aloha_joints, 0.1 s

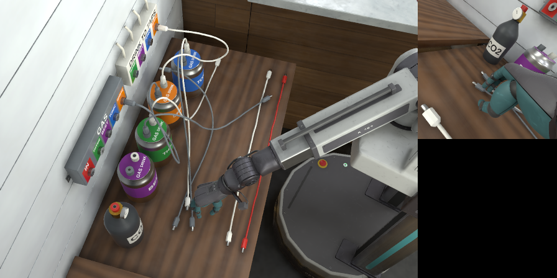R joints -52 69 74 -5 -27 21, 435 523 822, -5 17 -98, 79 60 7, 27, tips 15 26 122, 24 69 123, 7 68 123, -8 31 78, -18 32 70. Torso joints 709. Base. Camera 177 926 2155, 26 -42 -87, -85 -53 0
[-0.909, 1.202, 0.074, -0.080, -0.472, 0.368, 0.29, 0.015, 0.026, 0.122, 0.024, 0.069, 0.123, 0.007, 0.068, 0.123, -0.008, 0.031, 0.078, -0.018, 0.032, 0.070, 0.709, 0.000, 0.000, 0.000]

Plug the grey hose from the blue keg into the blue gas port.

[-0.908, 1.202, 0.076, -0.078, -0.473, 0.364, 0.29, 0.015, 0.026, 0.122, 0.024, 0.069, 0.123, 0.007, 0.069, 0.123, -0.008, 0.031, 0.078, -0.018, 0.032, 0.070, 0.709, 0.012, 0.008, 0.000]
